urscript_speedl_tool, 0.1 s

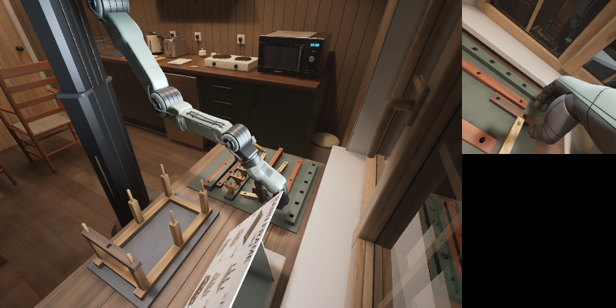R 127 577 541, -1 100 1, 87 1 -49, 39, tips 19 27 148, 31 85 150, 8 85 150, -14 48 80. Base. Camera 594, -1 57 82, 100 2 0

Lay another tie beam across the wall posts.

speedl(in_tool([-0.005, 0.002, 0.009, 0.00, 0.00, 0.00]), a=5)
rq_move(167)
set_thumb([0.000, 0.000, 0.000])
set_index([0.000, 0.000, 0.000])
set_middle([0.000, 0.000, 0.000])
set_ring([0.000, 0.000, 0.000])
set_base([0.000, 0.000, 0.00])
